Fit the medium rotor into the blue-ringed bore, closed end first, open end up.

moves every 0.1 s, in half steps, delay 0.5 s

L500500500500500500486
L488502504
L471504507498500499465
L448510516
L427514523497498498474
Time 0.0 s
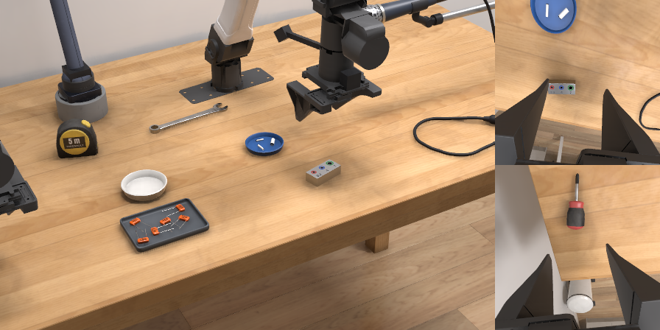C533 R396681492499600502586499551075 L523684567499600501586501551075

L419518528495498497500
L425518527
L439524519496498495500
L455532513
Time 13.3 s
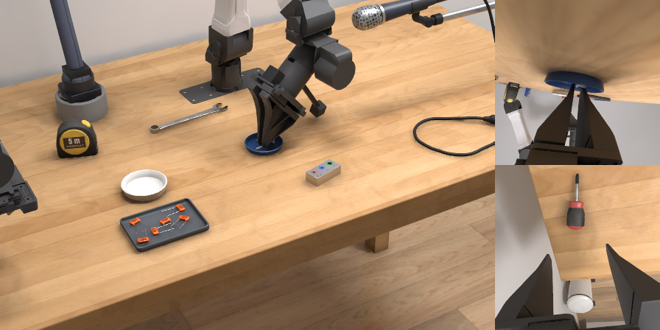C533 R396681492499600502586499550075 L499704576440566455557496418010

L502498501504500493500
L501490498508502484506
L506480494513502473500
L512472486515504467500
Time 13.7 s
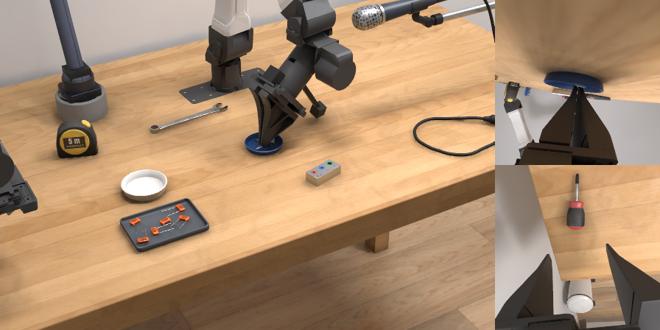C533 R396681492499600502586499550075 L499704576439565455557496418003

L517468482516504462500
L519470482516504462500
L521474480518506462500
L526476476518506462500
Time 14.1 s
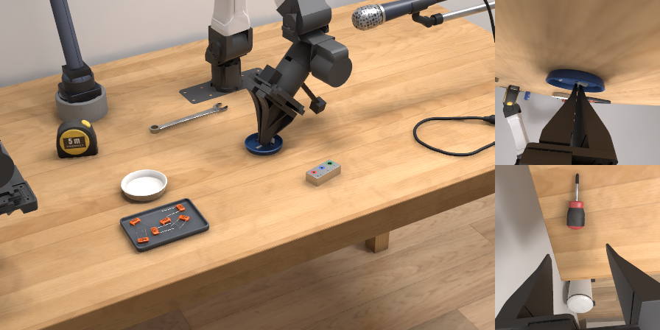C533 R396681492499600502586499551075 L498703576445573460556496417003

L528480473519504465500
L531482472519504465500
L530486470519504465500
L530488470519504465500
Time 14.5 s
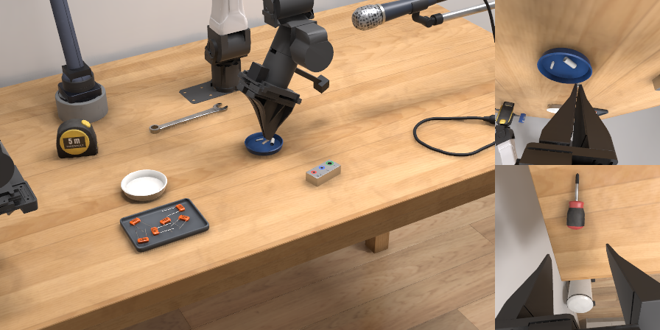C533 R396681492499600502586499550075 L501698573462587469552492415003

L530490470520504463500
L530492470520506463500
L529492471519506465500
L529494471519504465500
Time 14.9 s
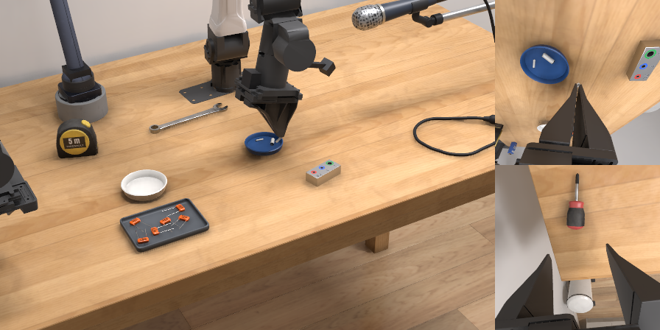C533 R396681492499600502586499550075 L507694567484597481547490412003

L528496473517504463500
L527500475518504462500
L526500476520504463500
L522500478520504463500
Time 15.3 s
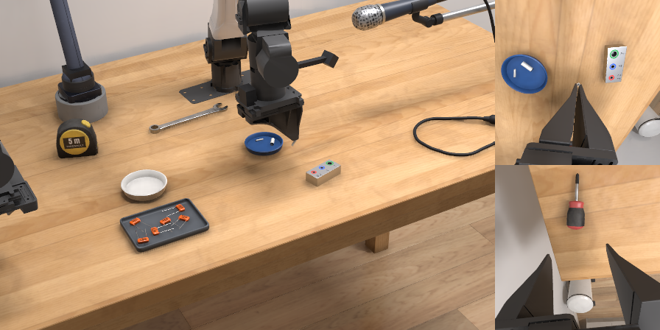C533 R396681492499600502586499551075 L513692561509599494541491409003

L517502482519506465500
L514504486517506468500
L511506491513504473500
L506506494510502478500
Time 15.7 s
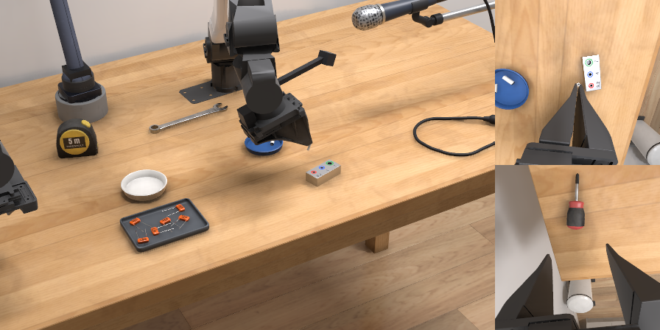C533 R396681492499600502586499550075 L519692556534594505536492407003

L501506498508502484500
L500504500505502489500
L500502500504500493500
hold
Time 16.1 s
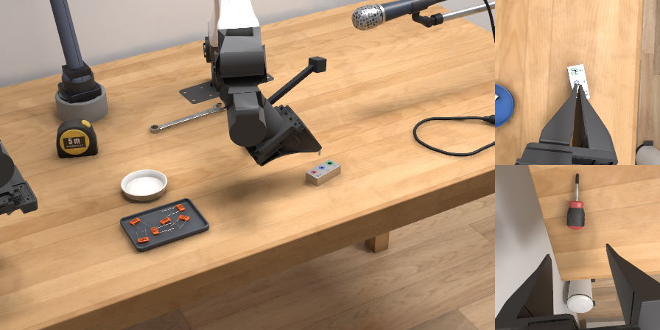C533 R396681492499600502586499550075 L522692552554583514532495405003

hold
hold
L499508502
L499516502505500496500
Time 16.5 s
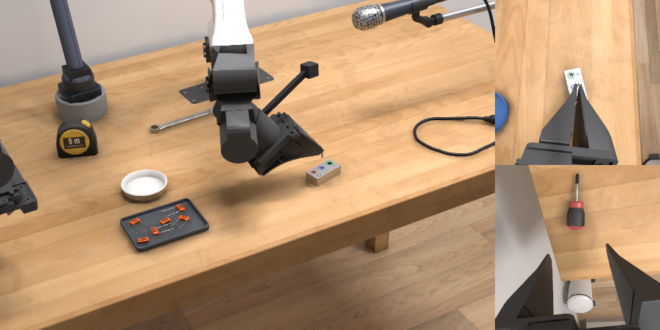C533 R396681492499600502586499550075 L523693552562577516530496405003

L501520503
L501522503505500496500
L499518502
L500516500
L501512498
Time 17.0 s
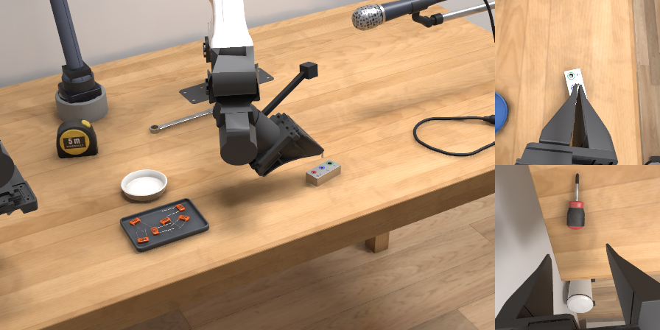C533 R396681492499600502586499551075 L523693552563576517531496405003

hold
L498506499
hold
hold
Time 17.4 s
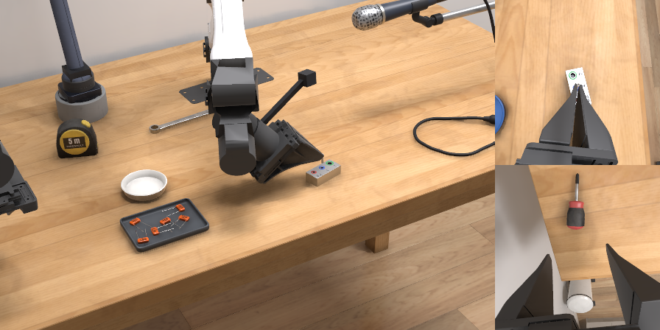C533 R396681492499600502586499550075 L523697552564574519530498405003

L500504500502502501500
L500506500503504502500
hold
hold
L500502500499500502500
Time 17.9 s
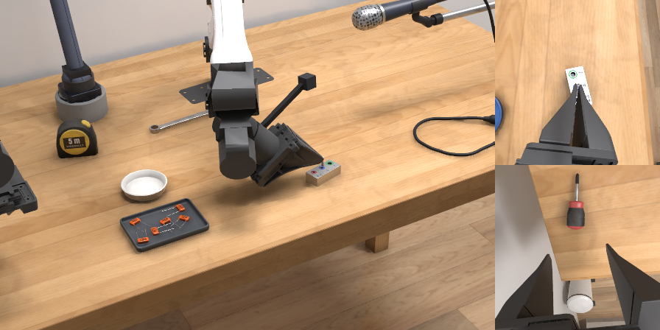C533 R396681492499600502586499550075 L523698552564574519531498405003

L500502500
hold
hold
L500504500496496499500
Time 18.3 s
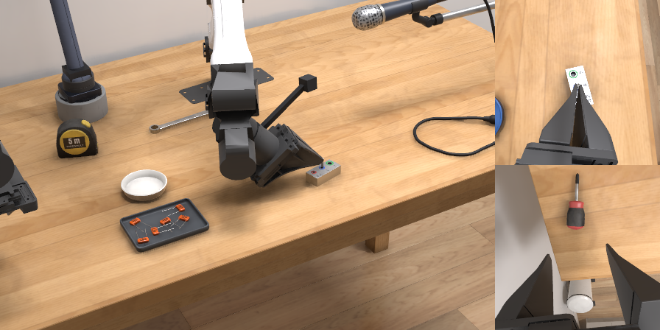C533 R396681492499600502586499550075 L523698552564575520529500404003

L498508499494492498500
hold
L500506500498496499500
hold
hold
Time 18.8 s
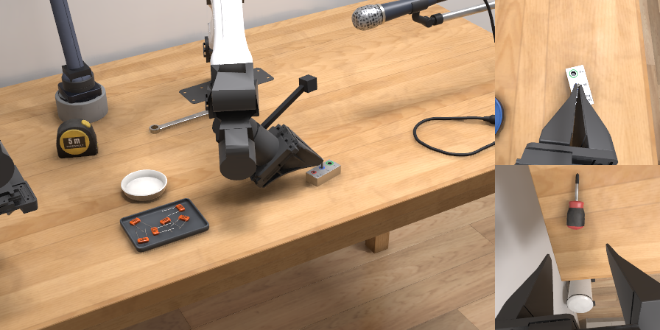C533 R396681492499600502586499550075 L523699552563575520529500404003

L504504501
L505506503504498498500
L497508501504500498500
L494508498
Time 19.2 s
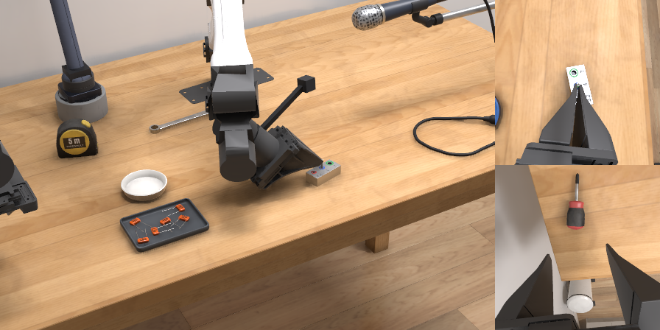C533 R396681492499600502586499551075 L523699552564575520532497405003

L497508501
L497512501
hold
hold
L497508501503502499510
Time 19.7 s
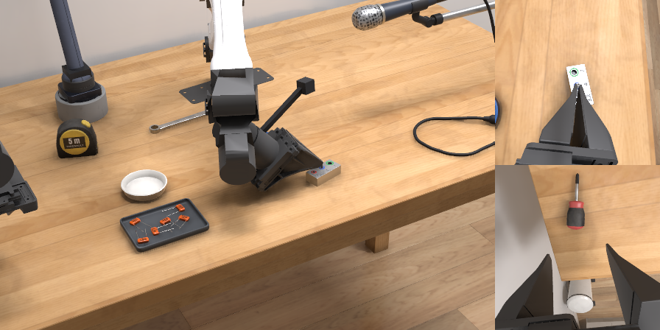C533 R396681492499600502586499551075 L522700552564574520533498406003

L497508501
hold
hold
L497508501
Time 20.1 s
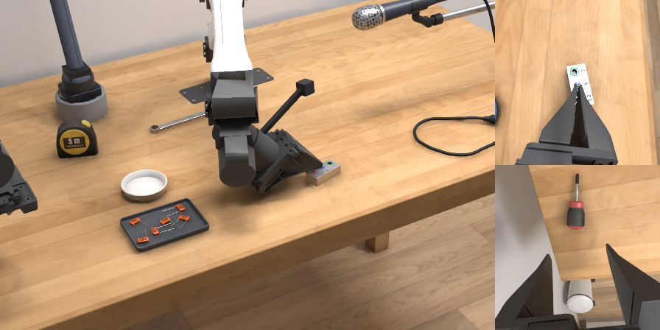C533 R396681492499600502586499550075 L522701552564574521533498406003

L497500501
L496488499500500500513
L488474497
L478458493500500500523
L470446487
L466444487497500501500
L469454489
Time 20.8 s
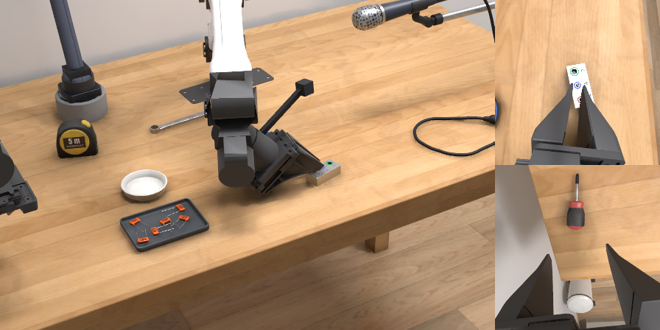C533 R396681492499600502586499550075 L522700552565573521532499405015

L476470493
L488482497
L494492498
hold
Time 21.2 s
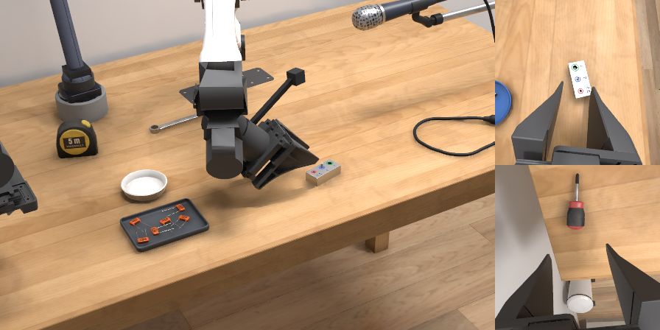C533 R396681492499600502586499551075 L518693551565573521532499405038

hold
hold
hold
hold
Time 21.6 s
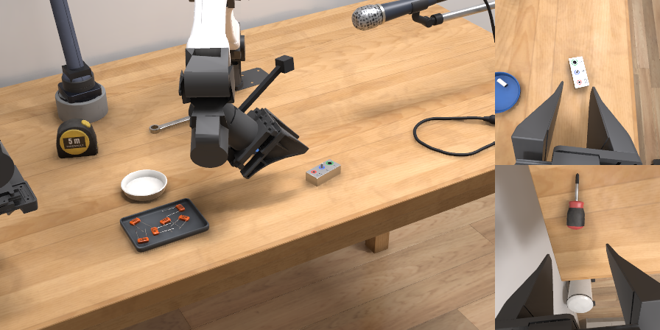C533 R396681492499600502586499550075 L514688550565573521532498405038

hold
hold
hold
hold
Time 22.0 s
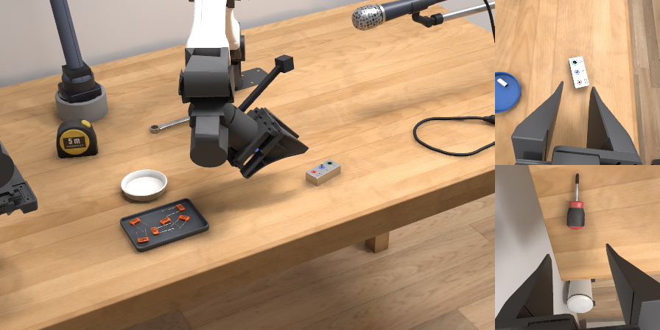C533 R396681492499600502586499550075 L514688550565573521532498405038

hold
hold
hold
hold
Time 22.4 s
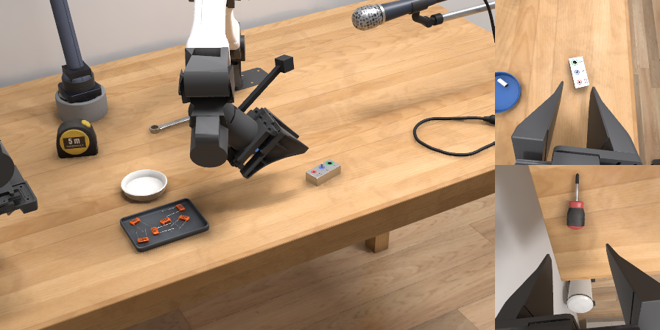C533 R396681492499600502586499550075 L514688550565573521532498405038

done
